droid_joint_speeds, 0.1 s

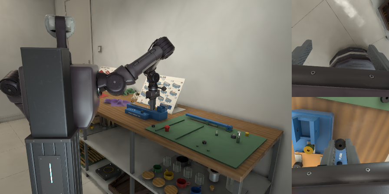R joints -21 129 3 104 -59 29 -113, 434 -442 857, -1 -1 -100, -81 59 0, 19. L joints 23 -5 7 77 -37 -102 32, 554 185 648, 0 0 -100, 0 -100 0, 110. Torso joints 580. Base. Camera -832 -309 1237, 97 -7 -23, -6 -100 2

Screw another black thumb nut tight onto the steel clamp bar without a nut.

[-0.65, 0.37, 0.45, -0.54, 0.18, 0.24, -0.48, 1.00, -0.01, 0.00, 0.00, 0.01, 0.00, 0.00, 0.00, 0.00, 0.002, 0.000, 0.000, 0.00]
